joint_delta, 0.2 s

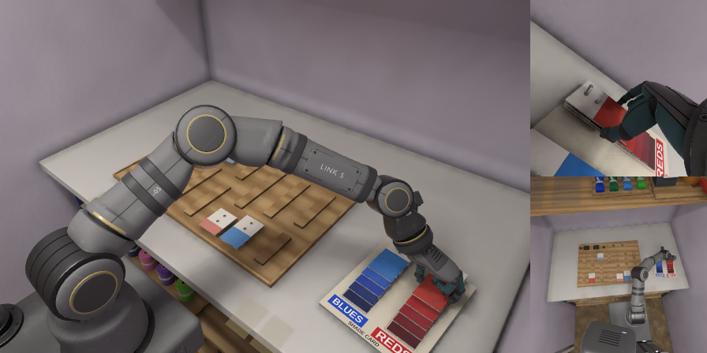R joints 3 58 -48 78 12 33 65, 497 -378 35, 14 -3 -99, -11 -99 1, 32, tips 13 9 105, 12 70 105, 6 38 53. Torso joints 514. Base. Camera -24 -442 651, 58 53 -62, 65 -76 -4

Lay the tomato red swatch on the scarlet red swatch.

R501506502500502494502485t501516498i501485498m500500500 B500500500
